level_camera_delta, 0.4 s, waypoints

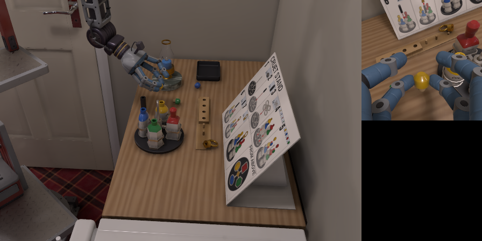R -71 679 1061, 77 57 -30, -43 12 -90, 36, tips 18 -26 146, 18 26 147, -18 16 150, -18 -17 151. Base. Camera 827, 0 62 78, 100 0 0

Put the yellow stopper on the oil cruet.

R502482443462531461499t500500500i500500500m500483494r500517494 B500500500
